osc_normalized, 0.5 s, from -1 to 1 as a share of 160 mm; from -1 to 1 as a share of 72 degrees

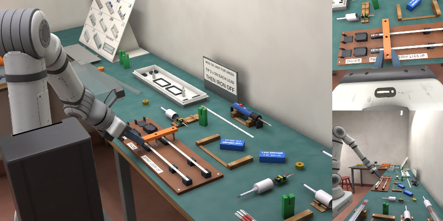R 341 -335 57, 4 -70 -72, -100 -5 0, 21. Base. Camera -873 108 761, 82 -37 -43, -44 -89 -8

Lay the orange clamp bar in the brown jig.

[-0.001, 0.000, -0.102, 0.000, 0.000, 0.000, 1.00, 0.000, 0.000, 0.000]
